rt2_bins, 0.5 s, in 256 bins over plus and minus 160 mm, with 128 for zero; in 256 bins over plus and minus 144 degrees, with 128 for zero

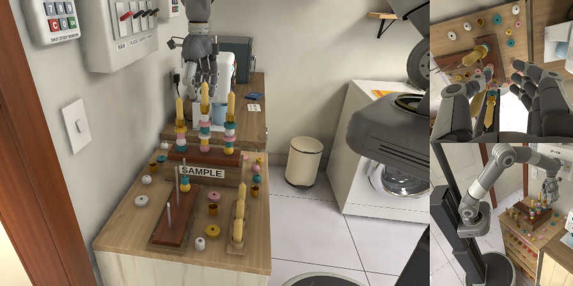R 615 210 290, 0 1 -100, 42 -91 -1, 42, tips 0 -34 176, 30 31 178, 0 32 179, -30 31 178. Base. Camera -44 728 564, 65 -59 -48, -66 -75 2

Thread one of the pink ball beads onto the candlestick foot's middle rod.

0 123 83 42 128 128 102 184 128 128 128 128 128 128 128 128 128 128 128 128 128 128 128
